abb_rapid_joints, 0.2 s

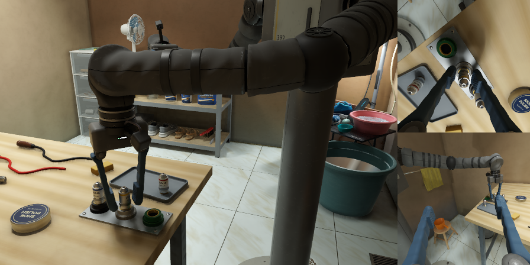R joints -6 41 21 116 -83 99 -94, 381 -250 258, 14 99 -7, 99 -14 2, 124. L joints 73 22 -77 60 -140 105 94, 662 178 41, 0 0 -100, 100 1 0, 33. Camera 766 719 380, -42 -84 -35, -90 44 0
T_ROB_R: MoveAbsJ [-6.2,40.6,21.1,116.3,-82.7,99.0,-93.8], vmax, fine, tool0;
T_ROB_R: g_MoveTo 124.0;
T_ROB_L: MoveAbsJ [72.6,22.2,-77.3,59.9,-139.9,104.9,94.0], vmax, fine, tool0;
T_ROB_L: g_MoveTo 32.7;

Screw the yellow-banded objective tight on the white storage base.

T_ROB_L: MoveAbsJ [72.1,22.1,-76.4,60.0,-141.0,105.6,101.1], vmax, fine, tool0;
T_ROB_L: g_MoveTo 19.7;
